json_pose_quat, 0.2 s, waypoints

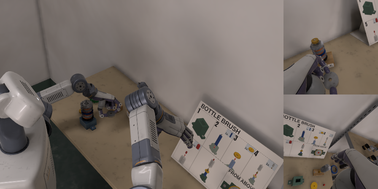R 518 59 1214, 0 0 -100, 100 0 0, 96, tips 15 -12 123, 21 106 124, 4 106 125, -13 107 122, -28 104 102. L 346 506 916, 19 -38 -91, -90 -43 -1, 21, tips 17 -21 107, 17 -71 108, 6 -45 63, -10 -41 57, -22 -42 51. Base. Camera 299 -742 2116, 11 75 -65, 99 -12 3
{"right": {"position": [0.518, 0.059, 1.214], "rotation": [0.001, -0.707, -0.707, 0.000], "gripper": 0.096, "thumb": [0.015, -0.012, 0.123], "index": [0.021, 0.106, 0.124], "middle": [0.004, 0.106, 0.125], "ring": [-0.013, 0.107, 0.122], "little": [-0.028, 0.104, 0.102]}, "left": {"position": [0.346, 0.506, 0.916], "rotation": [0.113, 0.825, -0.522, 0.184], "gripper": 0.021, "thumb": [0.017, -0.021, 0.107], "index": [0.017, -0.071, 0.108], "middle": [0.006, -0.045, 0.063], "ring": [-0.010, -0.041, 0.057], "little": [-0.022, -0.042, 0.051]}, "base": [0.000, 0.000, 0.000]}

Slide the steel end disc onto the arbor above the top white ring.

{"right": {"rotation": [0.000, -0.707, -0.707, 0.000]}, "left": {"position": [0.302, 0.532, 0.943], "rotation": [0.115, 0.824, -0.523, 0.184], "gripper": 0.006, "thumb": [0.017, -0.029, 0.104], "index": [0.018, -0.062, 0.105], "ring": [-0.010, -0.042, 0.056], "little": [-0.021, -0.042, 0.051]}}
